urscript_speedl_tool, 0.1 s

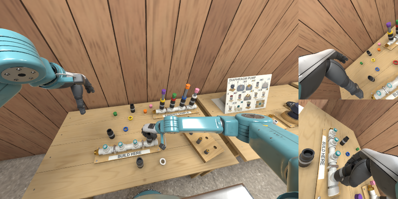R -1 572 289, 0 100 3, -87 -1 50, 32, tips 15 21 124, 21 68 125, 4 68 125. L -239 261 281, 0 100 0, 17 0 -98, 96, tips 15 12 123, 21 -106 124, 4 -106 125. Base. Camera 700, 0 68 73, 100 0 0

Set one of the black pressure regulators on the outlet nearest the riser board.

speedl(in_tool([0.003, 0.002, 0.009, 0.02, -0.01, 0.69]), a=5) # right
rq_move(210) # right
set_thumb([0.000, 0.000, 0.000]) # right
set_index([0.000, 0.000, 0.000]) # right
set_middle([0.000, 0.000, 0.000]) # right
speedl(in_tool([0.000, 0.000, 0.000, 0.00, 0.00, 0.00]), a=5) # left
rq_move(0) # left
set_thumb([0.000, 0.000, 0.000]) # left
set_index([0.000, 0.000, 0.000]) # left
set_middle([0.000, 0.000, 0.000]) # left
set_base([0.000, 0.000, 0.00])
